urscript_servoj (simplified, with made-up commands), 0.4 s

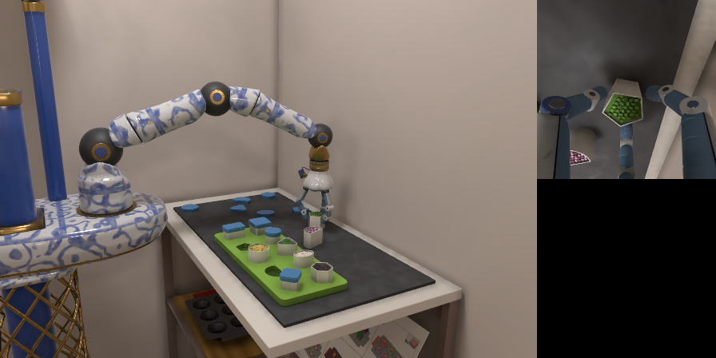R joints 8 63 -13 55 13 64 5, 660 -146 49, 0 0 -100, 90 -43 0, 55, tips 0 -36 147, 31 18 147, -31 18 147. Torso joints 580. Base. Camera -75 -1296 542, 43 86 -27, 90 -44 0
servoj([0.1352, 1.0918, -0.2304, 0.9646, 0.2290, 1.1094, 0.0939])
rq_move(155)
set_thumb([0.000, -0.036, 0.147])
set_index([0.031, 0.018, 0.147])
set_middle([-0.031, 0.018, 0.147])
set_torso([0.580])
set_base([0.000, 0.000, 0.0000])

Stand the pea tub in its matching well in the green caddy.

servoj([0.1370, 1.0964, -0.2296, 0.9655, 0.2295, 1.1035, 0.0919])
rq_move(180)
set_thumb([0.000, -0.029, 0.147])
set_index([0.024, 0.014, 0.146])
set_middle([-0.025, 0.015, 0.147])
